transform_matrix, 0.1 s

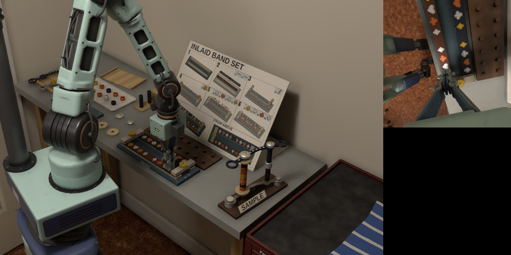R 335 39 47, 0 0 -100, 97 25 0, 0. Base. Camera -340 -1125 1093, 45 69 -56, 84 -54 0
matrix: -0.252 0.968 0.003 0.335 0.968 0.252 0.002 0.039 0.001 0.003 -1.000 0.047; gripper: 0.000
base: 0.000 0.000 0.000

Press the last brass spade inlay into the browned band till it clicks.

matrix: -0.319 0.948 0.003 0.341 0.948 0.319 0.002 0.042 0.001 0.003 -1.000 0.073; gripper: 0.030
